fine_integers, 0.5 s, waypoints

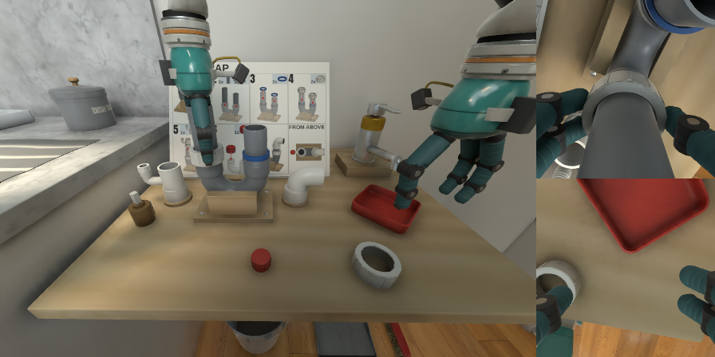R 422 -230 99, 0 0 -100, 26 -97 0, 77, tips 0 -48 145, 12 47 147, -12 47 146. L 512 113 130, -2 1 -100, -94 -35 1, 50, tips 0 34 145, 12 -33 146, -12 -33 147. Base. Head 1 31. Camera 198 1 256, 86 1 -51, 1 -100 0
42164,-22958,9903,-31114,-4136,-69,7737,0,-4780,14541,1151,4676,14653,-1152,4659,14640,51196,11349,13036,25812,-17874,-327,4965,0,3373,14528,1151,-3315,14607,-1152,-3289,14656,0,0,0,92,5347

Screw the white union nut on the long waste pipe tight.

42173,-22935,9906,-31115,-4137,-66,7764,0,-4819,14539,1151,4664,14640,-1152,4694,14623,51305,11350,13061,16304,-26723,-287,3515,0,1551,14100,1151,-1913,14331,-1152,-1881,14357,-2,-15,2,82,5347
